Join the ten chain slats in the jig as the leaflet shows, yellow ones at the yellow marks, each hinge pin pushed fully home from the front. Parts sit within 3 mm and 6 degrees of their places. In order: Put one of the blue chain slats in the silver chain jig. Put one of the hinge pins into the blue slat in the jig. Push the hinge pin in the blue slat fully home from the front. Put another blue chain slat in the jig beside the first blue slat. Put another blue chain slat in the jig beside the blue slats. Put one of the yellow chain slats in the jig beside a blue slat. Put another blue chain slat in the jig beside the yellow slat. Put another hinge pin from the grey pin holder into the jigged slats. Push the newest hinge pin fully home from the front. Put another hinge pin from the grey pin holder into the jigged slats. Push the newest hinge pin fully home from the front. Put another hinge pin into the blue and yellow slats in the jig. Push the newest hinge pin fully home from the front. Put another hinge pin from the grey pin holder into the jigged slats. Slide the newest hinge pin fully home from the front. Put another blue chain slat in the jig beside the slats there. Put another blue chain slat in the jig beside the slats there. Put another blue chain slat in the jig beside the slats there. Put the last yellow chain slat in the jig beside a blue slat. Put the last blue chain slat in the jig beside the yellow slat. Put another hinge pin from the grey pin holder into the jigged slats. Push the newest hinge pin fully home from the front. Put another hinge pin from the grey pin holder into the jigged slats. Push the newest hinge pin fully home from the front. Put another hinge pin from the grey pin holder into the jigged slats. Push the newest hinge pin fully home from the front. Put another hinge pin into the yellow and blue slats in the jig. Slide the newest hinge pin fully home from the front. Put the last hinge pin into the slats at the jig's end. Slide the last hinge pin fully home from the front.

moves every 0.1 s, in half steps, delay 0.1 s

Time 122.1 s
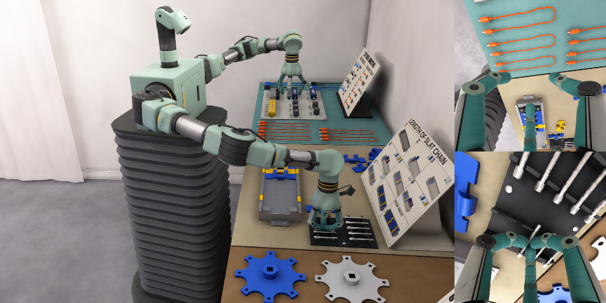C527 R568700498500600500487500401003t500487633i507504634m493504633e499623493 L565649681500600500597500525071t500544646i538478646m463479646e515607727

R497500502m504497496
R496484500
R496462500m504497497
R495428503
R491404512
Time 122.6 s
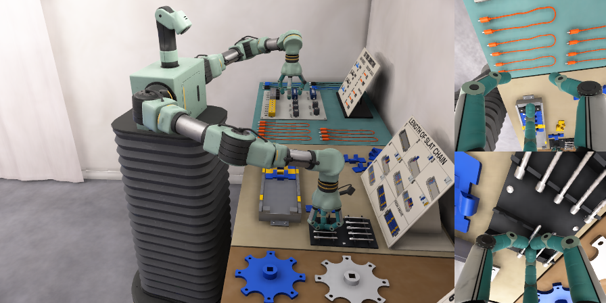C527 R568698499500600500487500401003t500488632i507505633m493505632e499620492 L565650681499600500597500525071t500544646i538478646m463479646e515607727

R473408552t500504499i496497497m503497498
R455430595t500503499i497497497m502497498
R439460634
R430480653i497497497
R426490663e514504515
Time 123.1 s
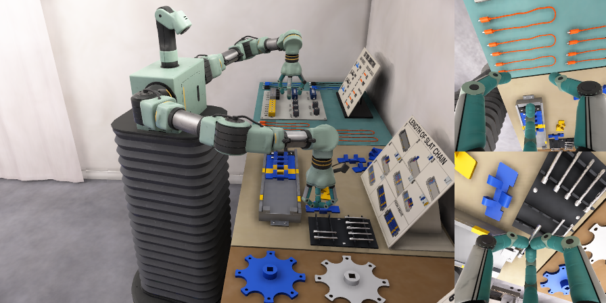C527 R560684517500600500487500401003t500488632i507505633m493505633e496611489 L565649681500600500597500525071t500544646i538478646m463479646e515607727

R424496666
R423498669
R423498669
R425496668
R425496668
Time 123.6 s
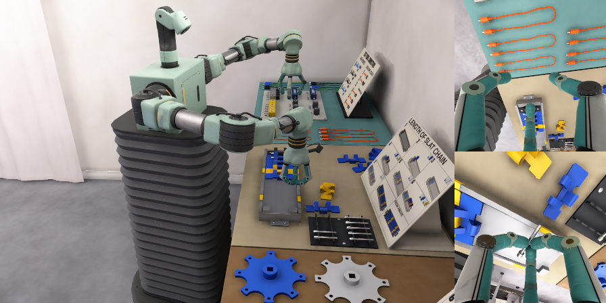C527 R548683547500600500487500401003t500488632i507505633m493505633e502613496 L565649681499600500597500525071t500544646i538478646m463479646e515607727

R424498666
R424498666
R424498666
R426502663e549528625
R437522635
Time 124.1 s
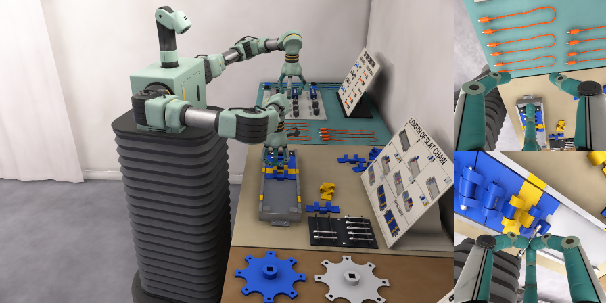C527 R534683580500600500487500401003t500488632i507505633m493505633e513615516 L565649681499600500597500525071t500544646i538478646m463479646e515607727

R451544600
R472554557
R485550526
R494532506
hold
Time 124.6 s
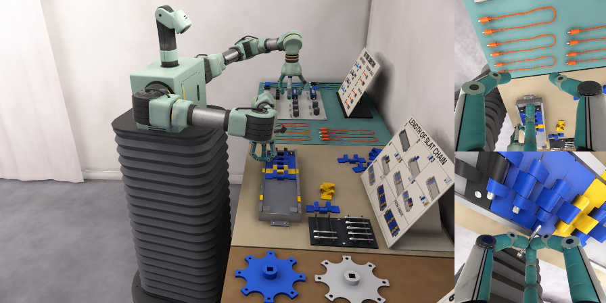C527 R527692597500600500487500401003t500488632i507505633m493505633e516623528 L565650681499600500597500525071t500544646i538478646m463479646e515607727

hold
R497498499500498500500
hold
R497498499
hold
